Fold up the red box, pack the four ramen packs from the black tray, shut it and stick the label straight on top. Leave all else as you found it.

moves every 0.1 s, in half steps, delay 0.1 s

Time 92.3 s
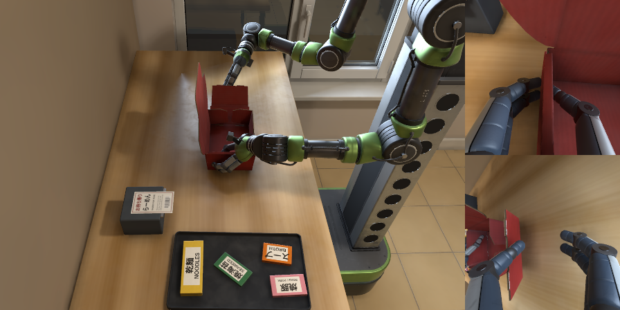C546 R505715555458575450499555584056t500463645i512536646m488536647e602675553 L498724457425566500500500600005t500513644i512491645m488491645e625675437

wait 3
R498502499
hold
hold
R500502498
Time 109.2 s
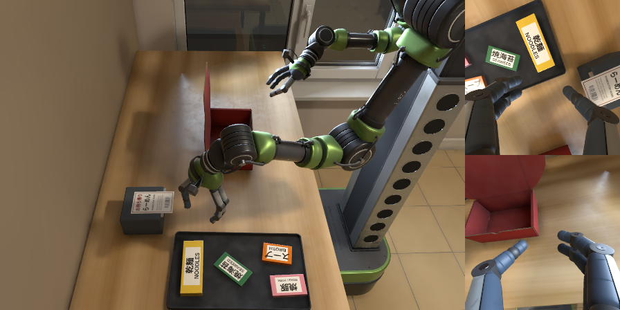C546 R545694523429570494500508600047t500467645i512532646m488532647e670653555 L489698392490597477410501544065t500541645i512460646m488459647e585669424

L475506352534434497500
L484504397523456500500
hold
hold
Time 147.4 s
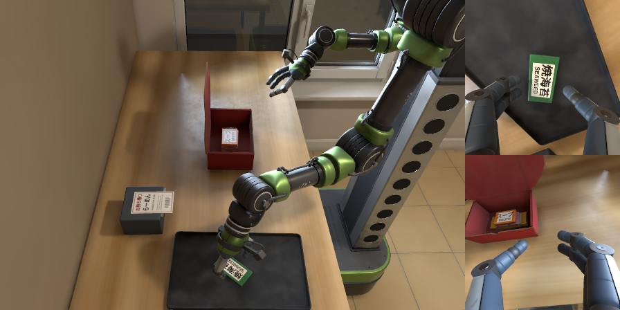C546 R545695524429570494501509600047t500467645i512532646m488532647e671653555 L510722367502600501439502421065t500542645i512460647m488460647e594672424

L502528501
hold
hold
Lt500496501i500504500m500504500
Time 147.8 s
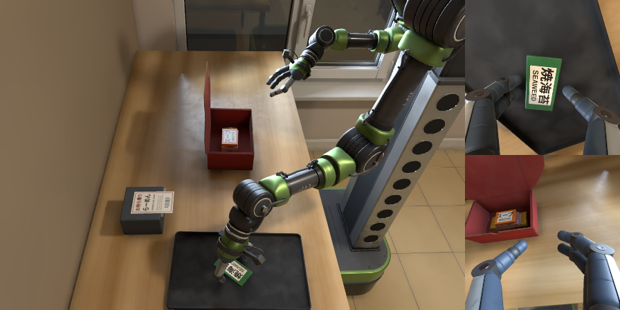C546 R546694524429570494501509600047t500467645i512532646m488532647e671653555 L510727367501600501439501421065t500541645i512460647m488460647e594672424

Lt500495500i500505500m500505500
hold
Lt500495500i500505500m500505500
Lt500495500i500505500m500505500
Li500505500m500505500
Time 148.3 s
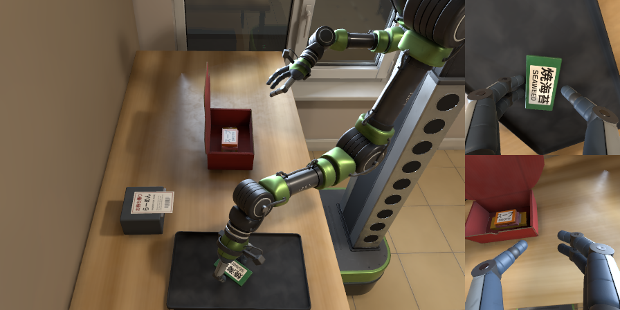C546 R545694524429570494501509600047t500467645i512532646m488532647e671653555 L510726367501600501439501421058t500539645i512464647m488464647e594672424

Lt500495500i500505500m500505500
Lt500495500i500505500m500505500
Li500505500m500505500
Lt500495500i500505500m500505500
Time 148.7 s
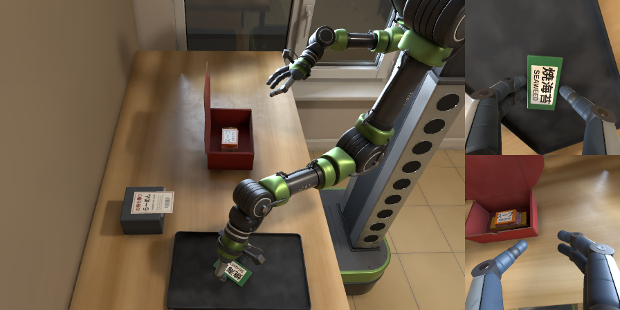C546 R545694524429570494501509600047t500467645i512532646m488532647e671653555 L510726367501600501439501421050t500536645i512468647m488468647e594672424

Lt500495500i500505500m500505500
Lt500500501i500505500m500505500
Lt500498500i500502500m500502500
Lt500495499i500503499m500503499
Li500502499m500502499
L504500501t500494499i500503499m500503499
L504486501
L504460501
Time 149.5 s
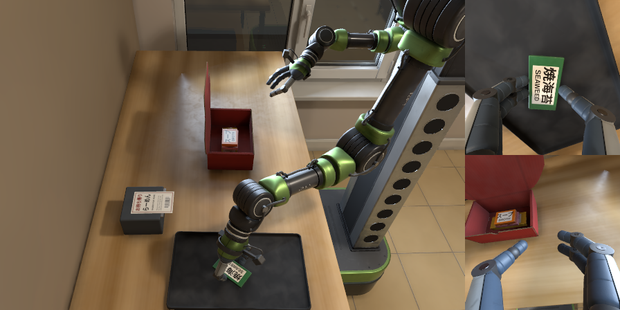C546 R545694524429570494501509600047t500467645i512532646m488532647e671653555 L510726367501600501439501421046t500534645i512471646m488471646e595672424

L500436502
L500444502
L500468502
L502488501
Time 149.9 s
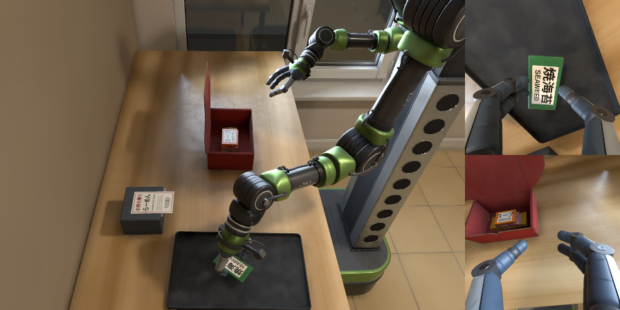C546 R545694523429570494501509600047t500467645i512532646m488532647e671653555 L510719367501600501439501421046t500534645i512471646m488471646e594672424

hold
hold
L501450512500508500500
L501406529500516500500
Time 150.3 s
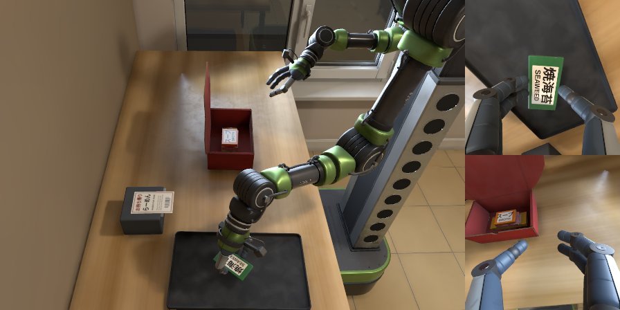C546 R545694523429570494501509600047t500467645i512532646m488532647e671653555 L510717367501600501439502421046t500534645i512471646m488471646e594672424

L500388566500524500500
L503412602500530500500
L503450633500534500500
L504478646500536500500
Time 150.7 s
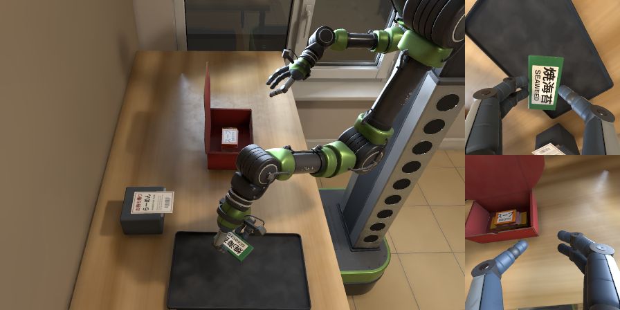C546 R545694523429570494501509600047t500467645i512532646m488532647e671653555 L510702376501600501430501429046t500534645i512471646m488471646e595672426

L503496652500536500500
L501502652500536500500
L501504652502536500500
L501504652502536500500
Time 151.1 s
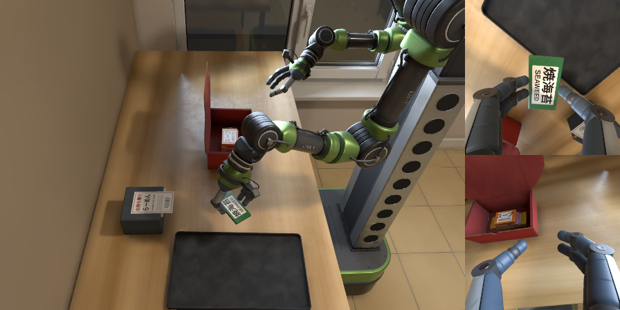C546 R545694524429570494501509600047t500467645i512532646m488532647e671653555 L510700402501600499416501446046t500534645i512471646m488471646e602674433

L503504652502536501500
L501504652500534502500
L501504652502534501500
L501504652502536500500
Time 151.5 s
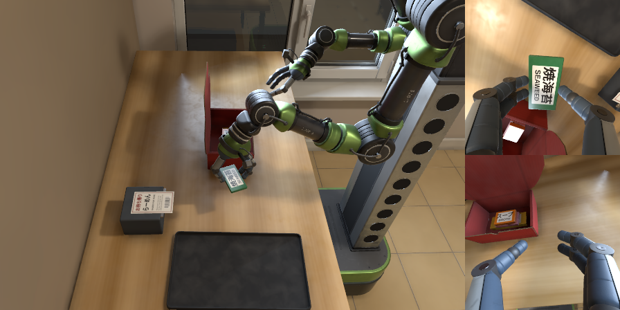C546 R545694524429570494501509600047t500467645i512532646m488532647e671653555 L510700428501600499406501465046t500534645i512471646m488471646e607675437

L501504652502536500500
L501502652502536501500
L501504652502532501500
L501504652502530501500
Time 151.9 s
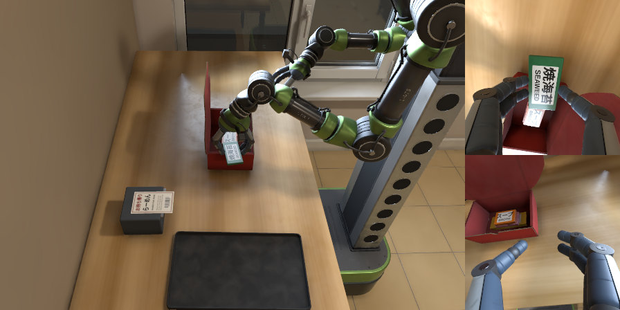C546 R545694524429570494501509600047t500467645i512532646m488532647e671653555 L510701454501600499401500486046t500534645i512471646m488471646e606675439

L500504653
L501502644502510500500
L501502603
hold
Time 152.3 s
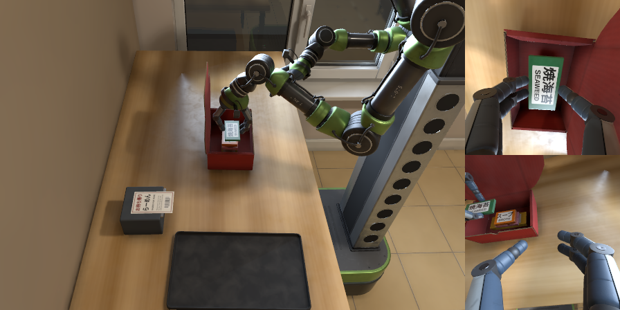C546 R545694524429570494501509600047t500467645i512532646m488532647e671653555 L510702481500600499400500499046t500534645i512471646m488471646e600674445

hold
L502498500
hold
L501502498
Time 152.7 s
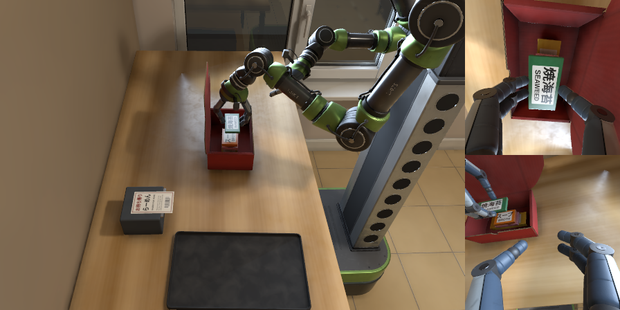C546 R545695524429570494501509600047t500467645i512532646m488532647e671653555 L510702487500600500400500500046t500534645i512471646m488471646e598673447

L498522499
L496546499
L498562500
L500566500
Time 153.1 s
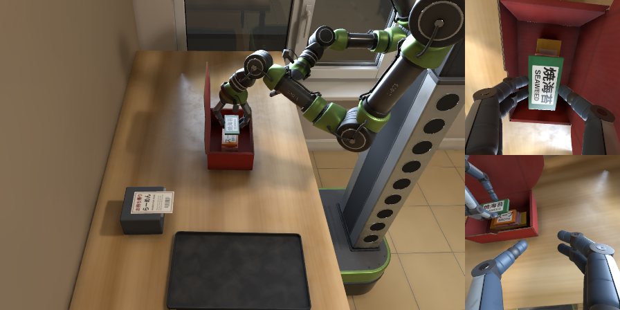C546 R545695524429570494501509600047t500467645i512532646m488532647e671653555 L509705487501600500400501500046t500534645i512471646m488471646e599673447

L502554500
L501540498
L502520500
hold
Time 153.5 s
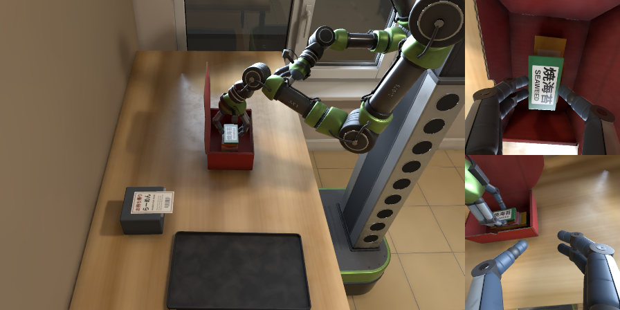C546 R545694524429570494501509600047t500467645i512532646m488532647e671653555 L509715487501600500400501500046t500534645i512471646m488471646e600674446

hold
hold
L500498498t500497500
L498498499t500499500i500501500m500501500
Lt500501500i500499500m500499500
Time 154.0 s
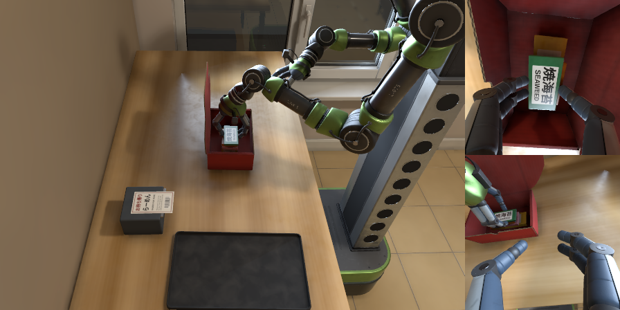C546 R545695524429570494501509600047t500467645i512532646m488532647e671653555 L509716487500600500400500500046t500534645i512471646m488471646e601674446

L498496500t500502500i500498500m500498500
L500484500t500503500i500496500m500496500
L502470500t500504500i500495500m500495500
L502454500i500494500m500493500
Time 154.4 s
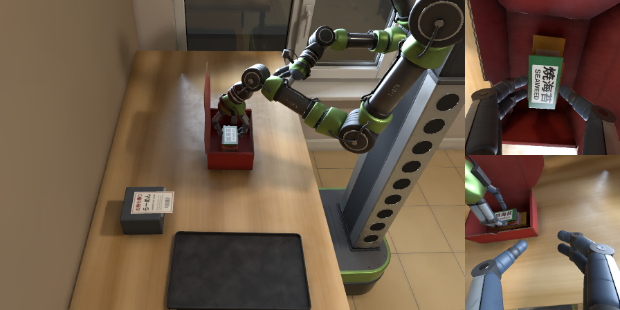C546 R545695524429570494501509600047t500467645i512532646m488532647e671653555 L508715487500600500400500499051t500537645i512468647m488468647e600674446

L502442491500498500500i500495500
L499428457500490500500
L499422414500482500500
L504434371500472500500
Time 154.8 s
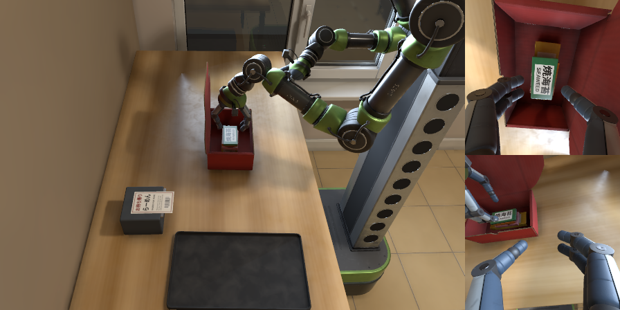C546 R545695524429570494501509600047t500467645i512532646m488532647e671653555 L508705484500600500400500496059t500539645i512463646m488463646e599674446

L513456348500466500500
L525476339504458499500
L535488345512450499500
L539494379531438498500
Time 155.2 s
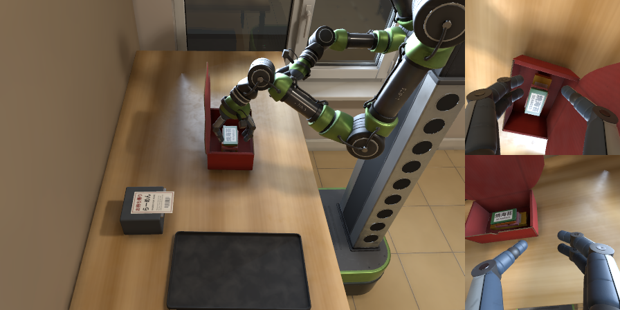C546 R545695524429570494501509600047t500467645i512532646m488532647e671653555 L511697458500600502403501476060t500539645i512462646m488462646e603675441

L536498421547428498500
L524498465560424499500
L511496495565426498500
L498488515567428497500
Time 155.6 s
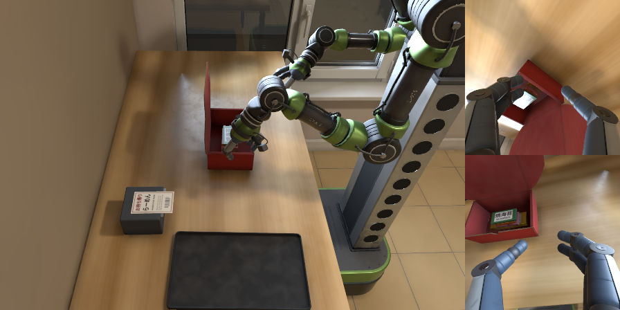C546 R545694524429570494501509600047t500467645i512532646m488532647e671653555 L516696446494595530421514440060t500539645i512462646m488462646e612675437

L489482523569428497500
L482476525571428494500
L477474522570428492500
L471470518569428489500
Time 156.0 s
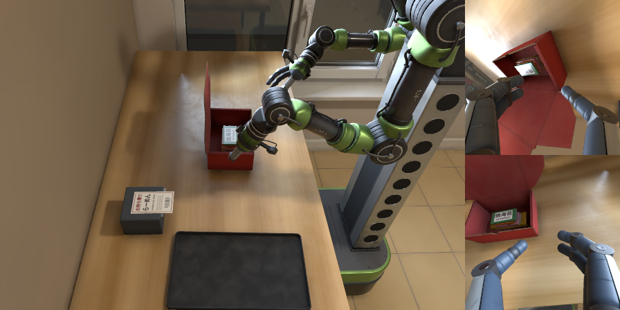C546 R545694524429570494501509600047t500467645i512532646m488532647e671653555 L514694450478579557448540425060t500539645i512462646m488462646e615676437

L469468510569428487500
L469468500568426485500
L469470491568428483500
L470472481567428479500
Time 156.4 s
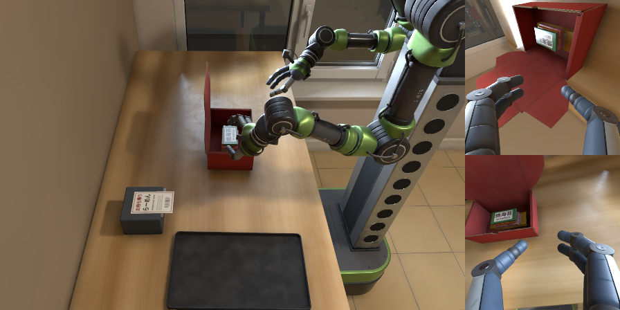C546 R545694524429570494501509600047t500467645i512532646m488532647e671653555 L508687452451551571489577437060t500539645i512462646m488462646e616676437

L472474472568428475500
L477478465567428473500
L479484460566430469500
L484490454566432467500
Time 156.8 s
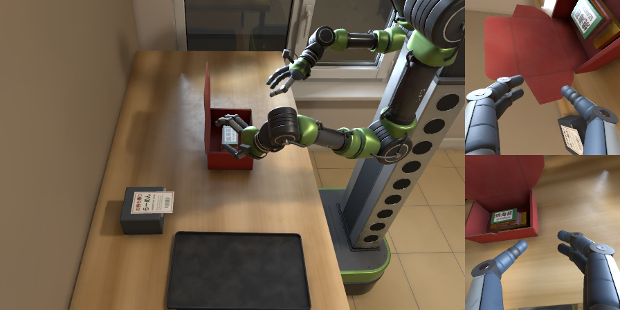C546 R545694524429570494501509600047t500467645i512532646m488532647e671653555 L503683448431534563518593469060t500539645i512462646m488462646e618676438

L490496451565432465500
L497504449564434461500
L502510450564434459500
L508516450565436455500
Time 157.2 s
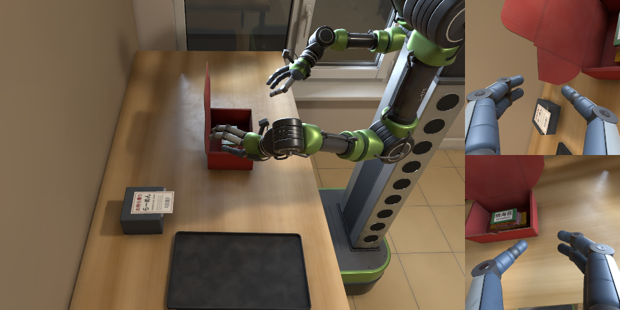C546 R545694524429570494501509600047t500467645i512532646m488532647e671653555 L500682438413530540541588525060t500539645i512462646m488462646e619675438

L515520455564438453500
L522524457566442450500
L530528464565444448500
L538530470565446446500
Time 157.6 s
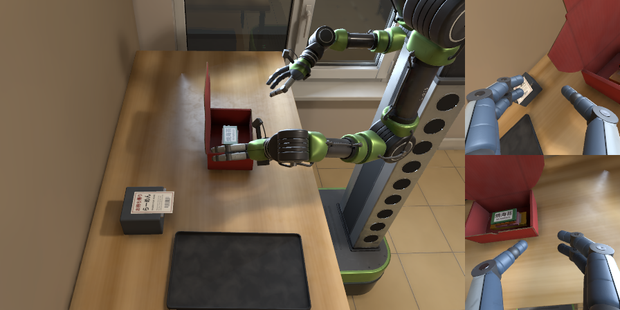C546 R545694524429570494501509600047t500467645i512532646m488532647e671653555 L503686430412542522544556570060t500539645i512462646m488462646e620675439

L544532477564448443500
L550530485565452440500
R493500498500496500500 L547522496562460443500t500496500i500504500m500504500
R456502489500486500500 L513490526540488463500t500495500i500505500m500505500
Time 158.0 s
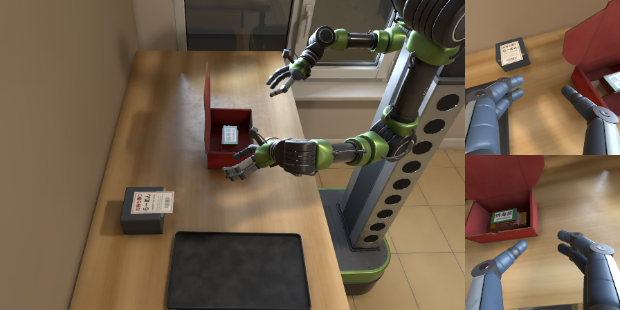C546 R545694524429570494501509600047t500467645i512532646m488532647e671653555 L511692426424563517530509595059t500539645i512462646m488462646e621675440

R412502479499472502500 L469458557516520490500t500495500i500505500m500505500
R378492481499460504500 L432436583498542509500t500498500i500502500m500502500
R366478493501454506500 L416438591494548516500t500495500i500504500m500503500
R369460511504454509500 L406454594493540514500t500499500i500501500m500501500
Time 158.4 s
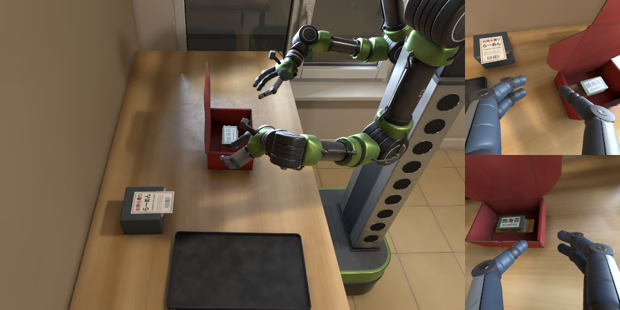C546 R531694520429568482484509598047t500467645i512532646m488532647e657663548 L506685436432566531539497592050t500534645i512467647m488467647e614676436

R376448525505454511500 L405470588495530512500t500496499i500504499m500504499
R384440538507454513500 L433484562t500501500i500499500m500500501
R387440541510456514500 L467492531499508504500i500499500m500499500
R382454524509466512500
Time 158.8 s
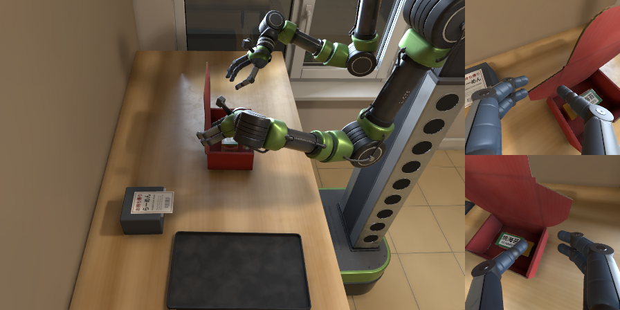C546 R509686524432565465457504590047t500467645i512532646m488532647e625674545 L491680449434564540554502584046t500532645i512469646m488468647e598674432

R385470502506476509500
R418486492503486503500 L504498499m500501500
R459494494502494501500
hold
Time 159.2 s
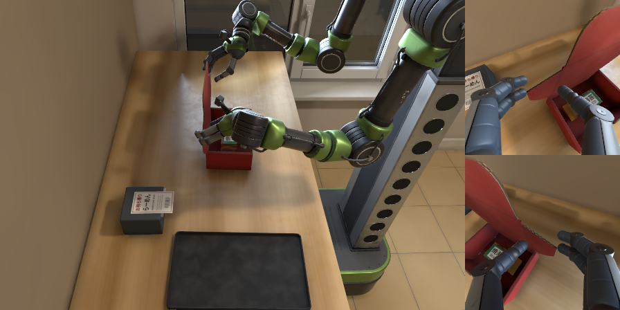C546 R491681525435563457444498583047t500467645i512532646m488532647e599675549 L491680450434563541554502584048t500533645i512468646m488467647e597673432

R504498499
Lm500501500
hold
hold
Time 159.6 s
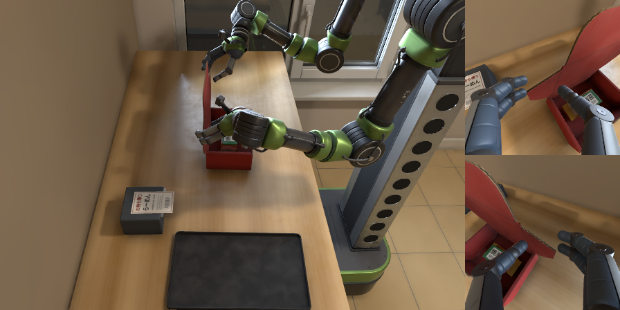C546 R491681524435563458444498583047t500467645i512532646m488532647e597675550 L491680450434563541554502584048t500533645i512468646m488467647e597674432

R496500501497502495500 L488500501502502493500
R493502498496504491500 L480502501506504490500
R493510487496504491500 L481510513504504491500m500501500
R496520474 L492522525
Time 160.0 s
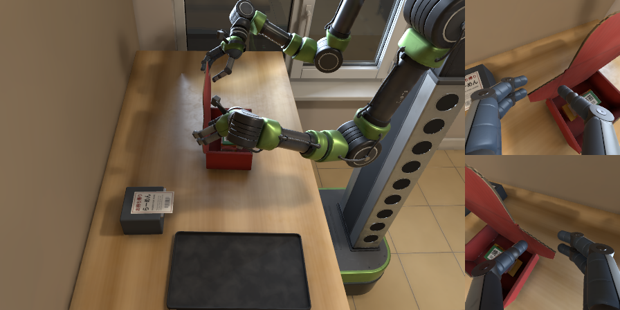C546 R490681524436564458445501584047t500467645i512532646m488532647e596674550 L489680450437565543555499583048t500533645i512468646m488468647e594673432

R502528467500506498500 L500526533500498498500
R506526467500510500500 L506526532500492500500
R509516477500520502500 L508516523500482500500
R509508485500528502500 L510508514500472502500
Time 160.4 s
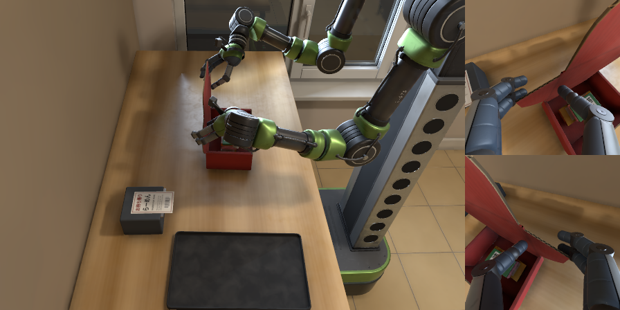C546 R489686519436565460449502586047t500467645i512532646m488532647e598675549 L488685455437566542554498584048t500533645i512468646m488468647e594673433

R508502492500534502500 L508502508499466502500
R509500494502534501500 L510500506498464500500
R509498496502532501500 L510498506498468500500
R510498498500530502500 L509498504499470502500m500501500
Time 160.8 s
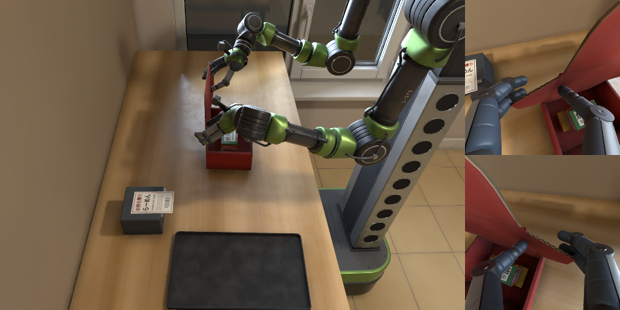C546 R490686518429565474466501594048t500467645i512532646m488534647e606675548 L489686456430566528536499593049t500533645i512468646m488467647e602675435

R509498496500528502500 L511498503499472502500
R511498495500526502500m500497499 L511498503499472502500
R511498495500528500500 L512498505500472502500m500502499
R513498495500530500500 L512498507500470502500
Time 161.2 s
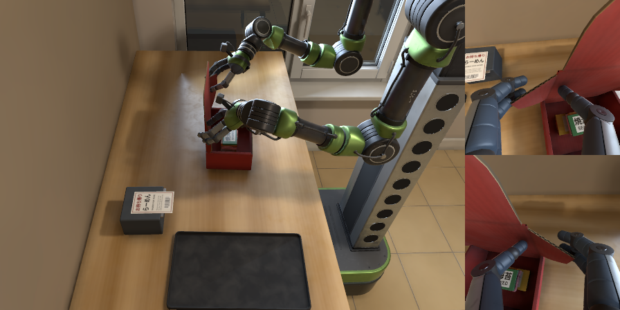C546 R492686518425565486482500598048t500467645i512532646m488533646e612676548 L490686456426565516521500598049t500533645i512468646m488466647e609675437

R513498493500532500500 L512498507500468502500m500503499
R515500492500534502500t500499500m500498500 L515498509498468500500m500503500
R517500487500536502500 L517498510498464500500
R521500484500536502500t500503500i500496500m500500501 L522500515498464500500t500496500i500504500m500500501
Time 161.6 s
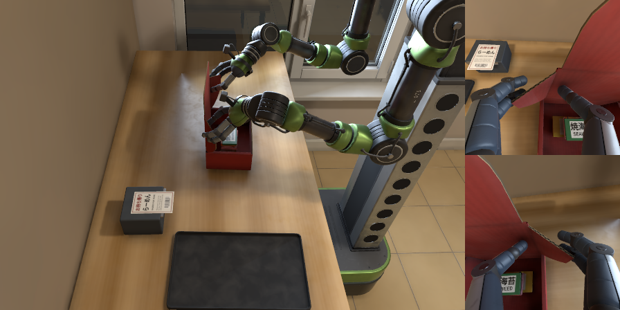C546 R494686517424565501501500600048t500467645i512532646m488532646e617675548 L492686457424565502502500600048t500533645i512468646m488467646e616676437

R524498480500526502500t500511498i500492499m500492499 L525498518501474504500t500490498i500508499m500508499
R526498479501514504500t500522493i500484496m500483496 L526498520501486504500t500479494i500516496m500517496
R523498478t500528489i500479493m500475493 L524498521t500473489i500521493m500525493
R519498477t500517493i500486496m500482495 L522498523t500483493i500514496m500518495
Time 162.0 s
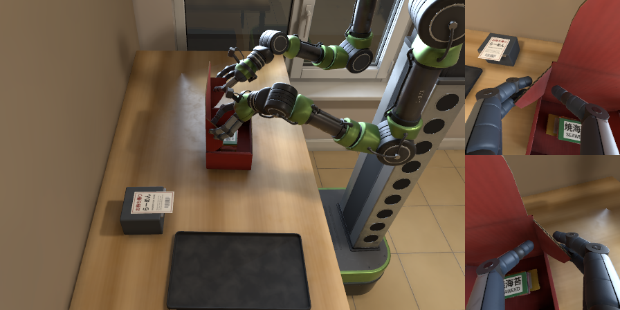C546 R497686514424564512516500599024t500482641i512521644m488527645e620675551 L496686460424564491488500599025t500518642i512479644m488473645e622675436

R516498475t500512496i500488497m500482495 L519500524t500488496i500512497m500518495
R514498476t500503501i500493499m500490498 L516500523t500496500i500507499m500510497
R510500481498496500500t500502501i500493499m500492498 L511500518500504500500i500507499m500508498
R505498486498494500500t500505498i500490496m500492497 L505498513500506500500t500495498i500509497m500508498
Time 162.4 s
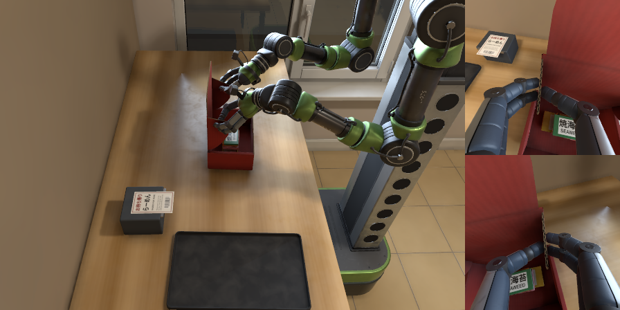C546 R500686510424564512516500599000t500495637i512512643m488512642e622675552 L499686463424564490487500599000t500505637i512488643m488488642e625675435

R500498492500490500500t500509496i500486495m500490497 L502498510500510500500t500492496i500514495m500510497
R500498494500490500500t500512495i500483494m500488497 L500498508500510500500t500488495i500517494m500512497
R503502495500492502500t500512494i500482493 L504502507500508502500t500488495
R509506496499496504500t500513493i500480492m500488495 L510506506501506504500t500487494i500519493
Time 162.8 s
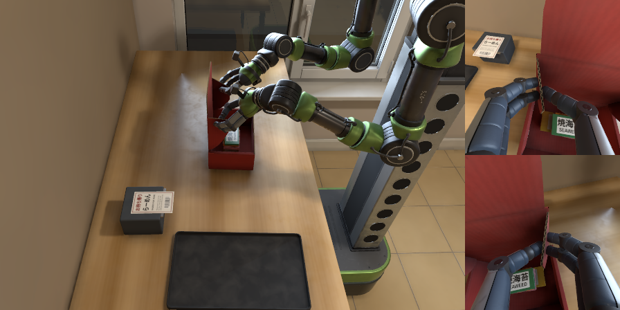C546 R500686509423563509512500599000t500496639i512513644m488510643e622675552 L499686465423564493491500600000t500504638i512487644m488490643e625675435

R520514497500496508500t500514493i500479492m500487495 L521514503500504508500t500486493i500521491m500513495
R530520497500494515500 L532522502502506514500
R542532495499492521500i500479491 L542532504502508522500
R550542494501492527500t500514492 L550542504503508526500
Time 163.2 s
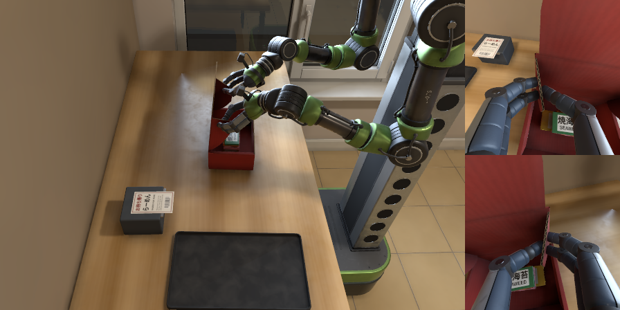C546 R503687509419558507510501599000t500496639i512514644m488510644e626674554 L502687465419559495493499600000t500504639i512486644m488490644e629674435

R552552495502490531500 L552552503502510531500i500522491
R550560495502490531500 L550560502500510531500
R543564497503490530500 L542564502497510530500
R534566497503492526500 L533566500497508528500
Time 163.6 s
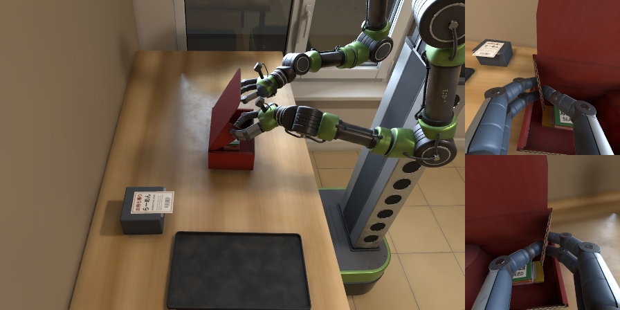C546 R512694509409541504505502600000t500496640i512514644m488510644e639670562 L511694465409542499498498600000t500504640i512486644m488491644e645671431

R525558502503494522500 L524558498497506521500
R518550506504496516500 L517548494498506517500t500485490m500510495
R511534510504498509500 L510532491499504511500
R505520511t500515490i500479492m500489495 L506520490
